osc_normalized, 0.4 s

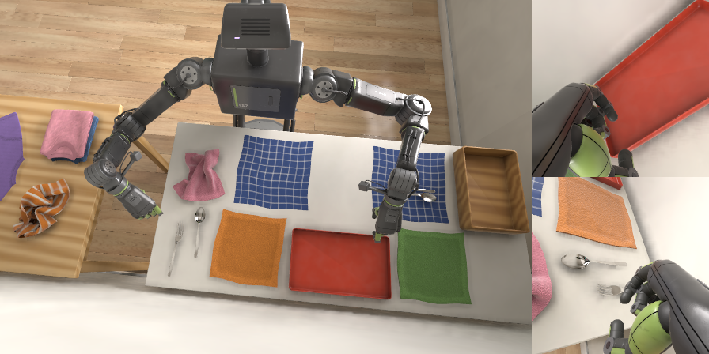R 483 -314 129, -1 0 -100, 60 80 0, 12, tips 17 27 106, 18 65 108, 6 43 74, -10 40 66, -21 39 60. L 469 444 121, 0 1 -100, -100 0 0, 24, tips 17 -20 106, 16 -74 108, 6 -44 74, -10 -40 66, -21 -39 59. Base. Camera 640 90 1125, -29 -3 -96, -10 99 0

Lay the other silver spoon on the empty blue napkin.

[0.117, 0.342, -0.090, 0.003, 0.005, 0.425, 0.79, 0.001, 0.005, 0.003, -0.002, 0.005, 0.002, 0.000, -0.002, -0.003, 0.000, -0.002, -0.002, -0.005, 0.000, 0.002, 0.001, 0.002, -0.002, 0.000, 0.000, 0.000, 0.49, 0.000, 0.000, 0.000, 0.000, 0.000, 0.000, 0.000, 0.000, 0.000, 0.000, 0.000, 0.000, 0.000, 0.000, 0.000, 0.000, 0.000, 0.000]
